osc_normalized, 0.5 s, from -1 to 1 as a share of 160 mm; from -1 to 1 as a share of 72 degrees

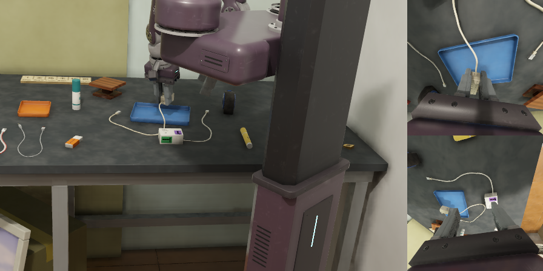R 274 -127 162, 30 8 -95, -73 66 -17, 72. L 448 -142 63, 8 -23 -97, 94 34 0, 21. Base. Camera -712 1005 630, 60 -70 -38, -73 -68 9

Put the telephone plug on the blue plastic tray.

[0.000, 0.000, 0.000, 0.000, 0.000, 0.000, -0.52, 0.003, 0.003, -0.181, 0.000, 0.000, 0.000, 1.00, 0.000, 0.000, 0.000]
